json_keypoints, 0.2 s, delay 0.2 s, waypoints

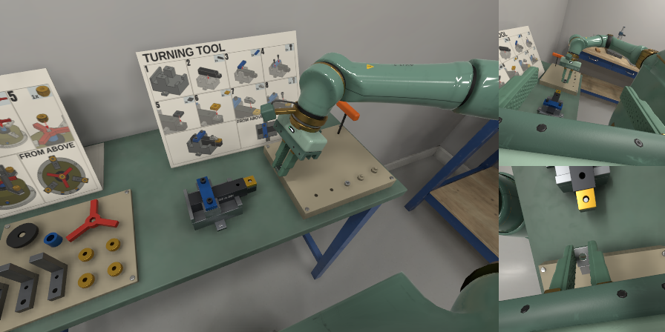R 423 -220 73, -3 33 -94, 100 6 -1, 17. L 394 227 355, 5 -100 -7, -99 -5 12, 110. Base. Head -21 50. Camera 130 -28 484, 60 -23 -76, -36 -93 0
{"right": {"points": [426.5, -259.7, 185.8, 404.7, -220.9, 72.8, 442.1, -218.9, 72.5]}, "left": {"points": [388.2, 346.9, 362.9, 329.3, 223.8, 362.4, 458.2, 230.8, 346.9]}, "base": [0.0, 0.0, 0.000], "head": [-0.372, 0.870]}

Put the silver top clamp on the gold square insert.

{"right": {"points": [435.5, -180.0, 176.6, 423.0, -140.5, 63.5, 443.4, -139.4, 63.4]}, "left": {"points": [388.1, 346.5, 363.3, 329.2, 223.4, 362.7, 458.0, 230.4, 347.3]}, "base": [0.3, 0.1, 0.000]}
